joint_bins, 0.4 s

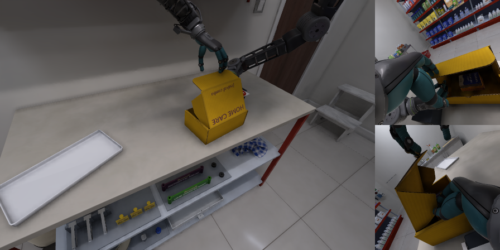R joints 3 8 -44 61 94 -65 -38, 196 87 958, -81 48 -34, 52 85 -4, 0, tips 14 43 123, 20 54 126, 5 49 123, -11 45 120. L joints 60 40 -100 97 -71 80 65, 284 141 1077, -18 -4 -98, 95 25 -19, 70, tips 15 -4 124, 21 -89 125, 4 -90 125, -12 -89 122. Torso joints 674. Base. Camera -122 704 1359, 51 -55 -66, -70 -71 5

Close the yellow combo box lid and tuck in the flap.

128 128 128 128 128 128 128 0 128 128 128 128 128 128 128 128 128 128 128 128 143 139 123 165 112 122 149 183 128 128 128 128 128 128 128 129 128 128 127 128 128 128 128 128
